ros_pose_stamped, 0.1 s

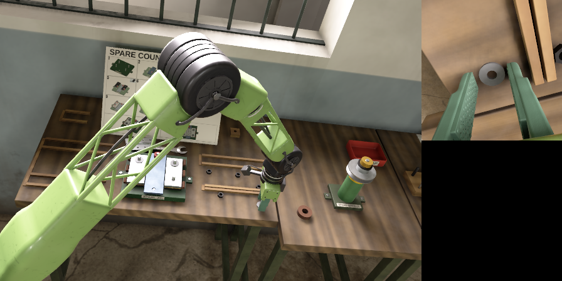R 814 -227 6, 0 0 -100, 78 63 0, 34. Base. Camera 17 -529 1003, 60 42 -68, 67 -73 15
pose: {position: {x: 0.8141, y: -0.2270, z: 0.0059}, orientation: {x: 0.432, y: 0.902, z: 0.002, w: 0.001}}
gripper: {position: 0.0344}
base: {forward: 0.0000, left: 0.0000, turn_left: 0.000}

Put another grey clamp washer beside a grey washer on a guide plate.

pose: {position: {x: 0.8141, y: -0.2269, z: -0.0001}, orientation: {x: 0.432, y: 0.902, z: 0.002, w: 0.001}}
base: {forward: 0.0002, left: -0.0001, turn_left: 0.000}
